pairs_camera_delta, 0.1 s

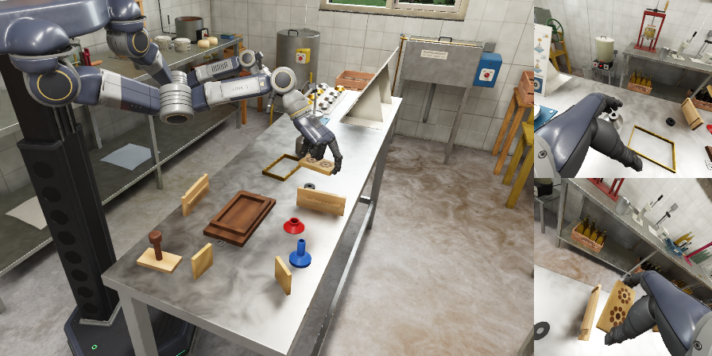R 141 -42 1018, 0 85 52, 79 32 -52, 94, tips 15 -8 124, 24 101 125, 6 101 125, -10 42 56, -22 42 51. L 61 -242 1343, 7 98 -21, -99 4 -10, 96, tips 15 12 123, 21 -106 124, 4 -106 125, -13 -107 122, -28 -104 102. Base. Camera 669, 1 -85 -53

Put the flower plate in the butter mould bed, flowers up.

R: position x=+0 y=+0 z=+0 grip=-15 thumb thumb_x=+1 thumb_y=+40 thumb_z=+1 index index_x=-2 index_y=-23 index_z=+3 middle middle_x=+0 middle_y=-20 middle_z=+0 ring ring_x=+0 ring_y=+0 ring_z=+0 little little_x=+0 little_y=+0 little_z=+0 | L: position x=+0 y=+0 z=+0 | base forward=-21 left=-58 turn_left=-0.1
